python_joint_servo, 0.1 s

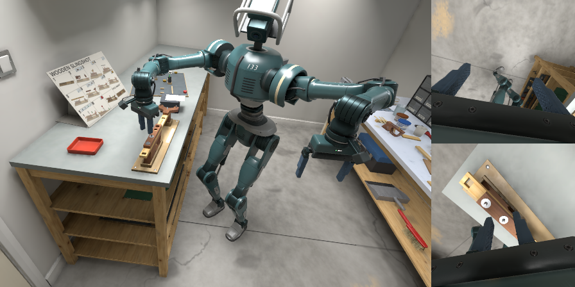R joints 84 21 -78 73 -98 97 39, 549 -100 153, 0 0 -100, 22 -98 0, 35. L joints 9 107 -3 93 -73 95 -133, 353 536 267, -1 0 -100, 71 -71 -1, 110. Torso joints 427. Base. Camera 931 649 690, -60 -55 -58, -73 68 10
right.servo_j([1.463, 0.360, -1.361, 1.270, -1.718, 1.698, 0.672])
right.gripper.move(0.035)
left.servo_j([0.157, 1.872, -0.060, 1.624, -1.270, 1.663, -2.324])
left.gripper.move(0.110)
torso.move(0.427)
base.move(0.000, 0.000, 0.000)

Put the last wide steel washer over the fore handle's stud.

right.servo_j([1.430, 0.566, -1.345, 1.493, -1.698, 1.708, 0.688])
left.servo_j([0.158, 1.872, -0.061, 1.625, -1.271, 1.663, -2.324])
